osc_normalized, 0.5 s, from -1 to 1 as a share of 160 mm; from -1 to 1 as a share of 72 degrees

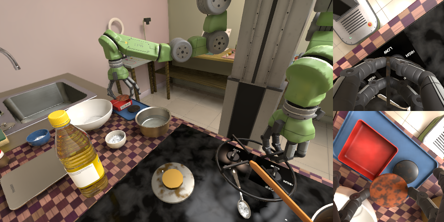R 442 -458 83, 0 1 -100, -65 76 1, 126, tips 18 -83 143, 18 79 144, -18 39 148, -18 -39 148. L 369 211 72, -4 2 -100, 55 84 0, 0, tips 19 6 146, 18 -9 146, -18 -5 145, -18 5 146. Base. Camera 797 192 444, -59 -58 -56, -68 74 -5

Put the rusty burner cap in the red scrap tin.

[-0.084, -0.482, -0.131, 0.001, 0.001, 0.001, -1.00, 0.000, 0.000, 0.000, 0.000, 0.000, 0.000, 0.000, 0.000, 0.000, 0.000, 0.000, 0.000, 0.000, -0.004, 0.001, 0.000, 0.000, 0.000, 1.00, 0.000, 0.000, 0.000, 0.000, 0.000, 0.000, 0.000, 0.000, 0.000, 0.000, 0.000, 0.000, 0.000, 0.000, 0.000]
